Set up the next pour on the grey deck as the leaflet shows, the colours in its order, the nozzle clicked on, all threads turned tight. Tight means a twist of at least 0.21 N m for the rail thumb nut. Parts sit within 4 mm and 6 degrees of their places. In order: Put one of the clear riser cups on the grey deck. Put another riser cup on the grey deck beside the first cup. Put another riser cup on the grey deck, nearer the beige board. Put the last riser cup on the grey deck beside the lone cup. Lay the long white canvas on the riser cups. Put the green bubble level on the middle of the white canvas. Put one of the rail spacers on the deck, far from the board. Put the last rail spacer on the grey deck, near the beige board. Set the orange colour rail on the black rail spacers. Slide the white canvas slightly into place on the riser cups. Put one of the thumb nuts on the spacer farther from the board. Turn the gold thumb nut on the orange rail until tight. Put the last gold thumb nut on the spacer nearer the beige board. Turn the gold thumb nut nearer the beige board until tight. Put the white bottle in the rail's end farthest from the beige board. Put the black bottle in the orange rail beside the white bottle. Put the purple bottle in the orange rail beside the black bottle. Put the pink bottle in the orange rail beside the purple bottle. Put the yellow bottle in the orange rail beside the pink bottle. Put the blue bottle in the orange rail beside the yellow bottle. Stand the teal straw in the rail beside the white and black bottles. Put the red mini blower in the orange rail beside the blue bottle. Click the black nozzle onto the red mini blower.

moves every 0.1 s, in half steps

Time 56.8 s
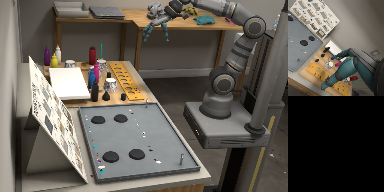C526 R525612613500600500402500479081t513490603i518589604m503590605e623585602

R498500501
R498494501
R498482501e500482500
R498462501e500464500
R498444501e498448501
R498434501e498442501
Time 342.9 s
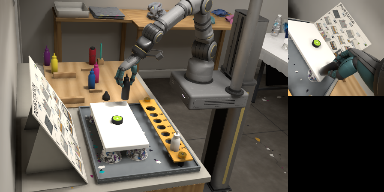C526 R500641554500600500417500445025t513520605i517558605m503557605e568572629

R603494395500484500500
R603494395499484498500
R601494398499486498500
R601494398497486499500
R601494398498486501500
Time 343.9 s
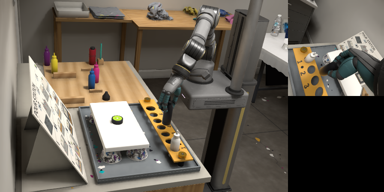C526 R539643514500600500429500430025t513520605i517558605m503557605e576582610

R540572460
R519564482
R505542496
hold
hold
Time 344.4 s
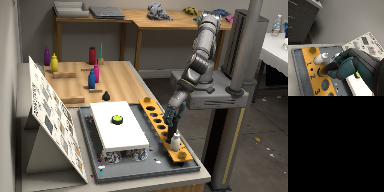C526 R543652510500600499430499428025t513520605i517558605m503557605e577586605

R499500503
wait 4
R497498503
hold
hold
hold
R498502501501500502500
R498504501
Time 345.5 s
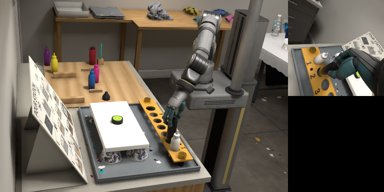C526 R542653510499600500430499428025t513520605i517558605m503557605e577586605

R498510501
R499512503
R499516503
R499518503
R498526501
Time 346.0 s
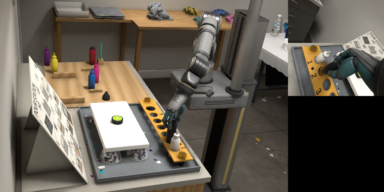C526 R542656510499600500430499428025t513520605i517558605m503557605e577587604

R498532501
R498538501
R499540503
R499532503
R499522503
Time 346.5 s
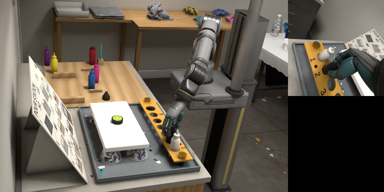C526 R542663510499600500430499428025t513520605i517558605m503557605e578589603

hold
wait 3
Rt502516495i500490497m500494498
Rt500506499i500496499m500498499
Rt500499500i500501500m500501500
Rt500499500i500501500
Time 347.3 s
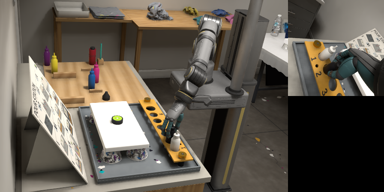C526 R542664510499600500430499428027t513518605i518559605m503558605e578590602

Rt500499500i500502500m500502500
Rt500498500i500502500m500502500
Rt500495500i500506500m500506500
Rt500492500i500509500m500509500
Rt500494500i500506500
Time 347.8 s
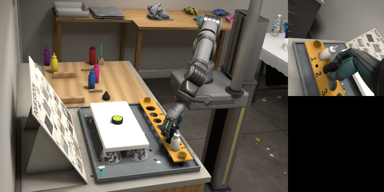C526 R542664510499600500430499428039t512513605i518565605m503564606e578590602

Rt500497500
hold
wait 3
R499494503
R499468503
R494436507
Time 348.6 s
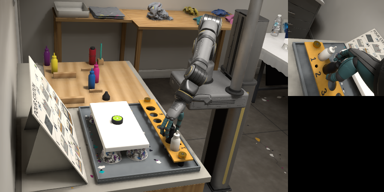C526 R542662510499600500430499428046t512510605i518568605m503568605e578589603

R474414527498504501500
R450410554499510503500
R423434582499514503500
R409458601499518503500
R398482611501518502500
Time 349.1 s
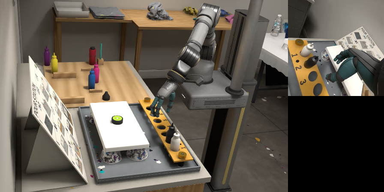C526 R531649522497600499425497433046t512510605i518568605m503568605e576580611

R397492614501518502500
R393496615501518502500
R395496615499520503500
R393496615499520503500
R394496617499520503500
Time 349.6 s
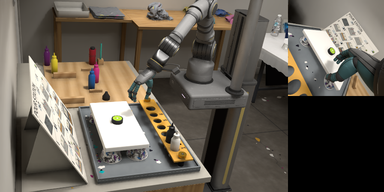C526 R511648544496600498418496443046t512510605i518568605m503568605e573574622

R394496617499520503500
R394496617499520503500
R395494615501520502500
R395496615501520502500
R398496611499518503500
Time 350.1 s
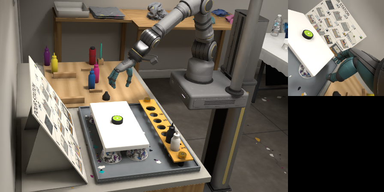C526 R490647566494600499411494455046t512510605i518568605m503568605e569572629

R406498604499518503500
R431498577
hold
hold
hold
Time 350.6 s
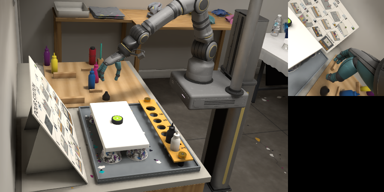C526 R480647577493600499408493461046t512510605i518568605m503568605e565572632

hold
hold
hold
hold
R498500501
hold
hold
R500500500
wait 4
B503493500
B509480500
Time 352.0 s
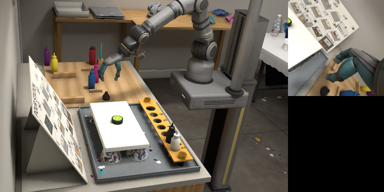C526 R480647577493600499408493461046t512510605i518568605m503568605e565572633

B516466500
B521454500
B524447500
B525443501
B525444501
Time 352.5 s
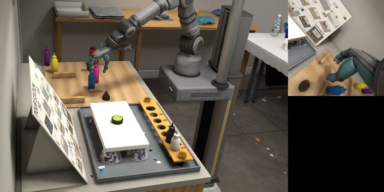C526 R464647597493600499408493461046t512510605i518568605m503568605e549572652

B523449500
B519459500
B513472500
B506486500
hold
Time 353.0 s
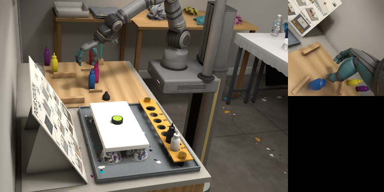C526 R451647612493600499408493461046t512510605i518568605m503568605e536572667

hold
hold
hold
R472498528500504500500
R449498555498510501500
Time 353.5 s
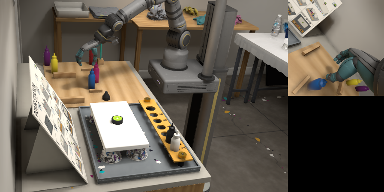C526 R451647612493600499408493461046t512510605i518568605m503568605e536572667

R421498583499514503500
R408500599499516503500
R402500605499518503500
R400500606499518503500
R400500606499518503500
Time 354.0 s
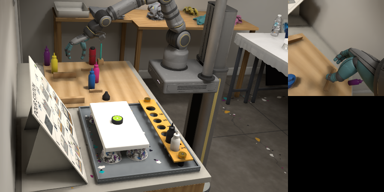C526 R434647629492600499405492471046t512510605i518568605m503568605e529574670

R400500606499518503500
R400500606499518503500
R400500606499518503500
R402500605499518503500
R402500605499518503500
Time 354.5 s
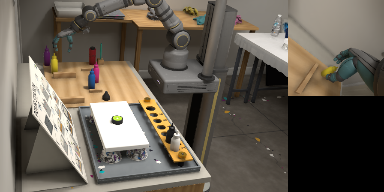C526 R415647649491600499402491482046t512510605i518568605m503568605e517580675

R402500605497518503500
R402500605498518505500
R400502606498518505500
R405506602500516504500
R423520582499514503500
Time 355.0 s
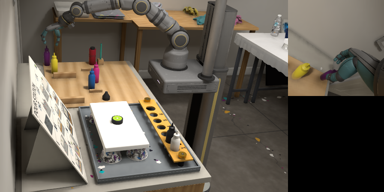C526 R395647669489599499401489494046t512510605i518568605m503568605e504593681

R448534559
R472532533499506503500
R487522516
hold
hold
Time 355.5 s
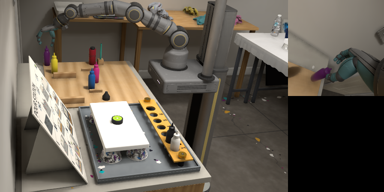C526 R389652677488599499401488499046t512510605i518568605m503568605e498603684

hold
hold
R504512500
R506528500502500499500
R506548500
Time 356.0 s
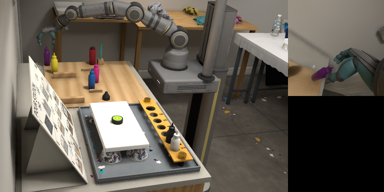C526 R389655677488599500401488499046t512510605i518568605m503568605e498602684

R504558500
R501562502
R501558502
R501542502
hold
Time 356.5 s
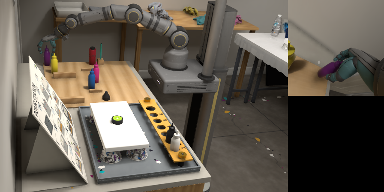C526 R389665677488599500401488499046t512510605i518568605m503568605e497605683

hold
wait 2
R500500500
Rt500504500i500497500m500497500
Rt500506500i500495500m500495500
Rt500506500i500495500m500495500
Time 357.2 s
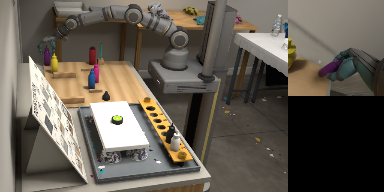C526 R389666677488599500401488499038t512514605i518564605m503565605e497605683

Rt500505500i500495500m500495500
Rt500505500i500495500m500495500
Rt500505500i500495500m500495500
Rt500505500i500495500m500494500
Rt500500499i500499500m500494500
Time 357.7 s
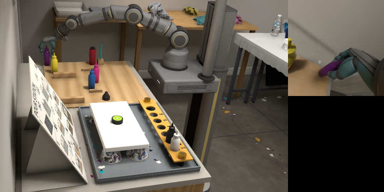C526 R389666677488599500401488499028t512518605i518559606m503558606e497605683

Rt500503499i500498499m500499499
Rt501511498i500494499m500498499
Rt502520495i499489497m500496498
Rt502523493i499486496m501494497
R500494500
